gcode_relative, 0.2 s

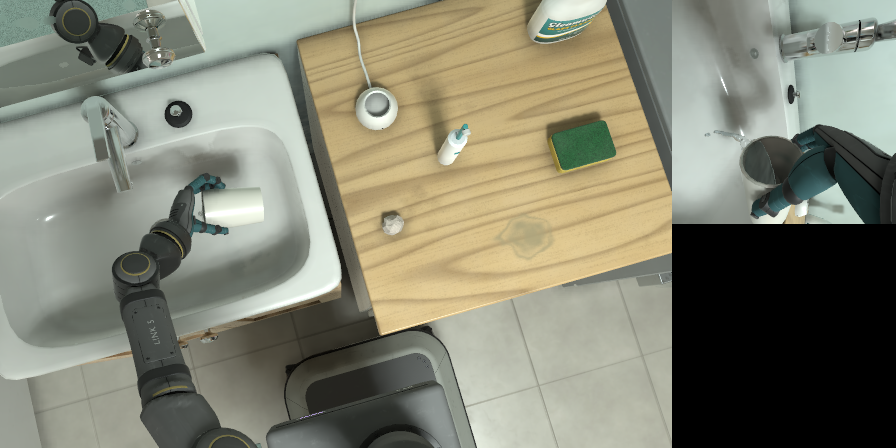R 543 170 874, -4 -63 -77, 99 -10 3, 61, tips 13 1 106, 18 77 107, 4 73 106. Camera 308 26 2039, 13 -3 -99, -27 -96 -1

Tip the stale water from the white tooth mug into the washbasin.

G91 G1 X-5.3 Y-2.3 Z0.7 A-6.5 B1.1 C-0.1 S46.2
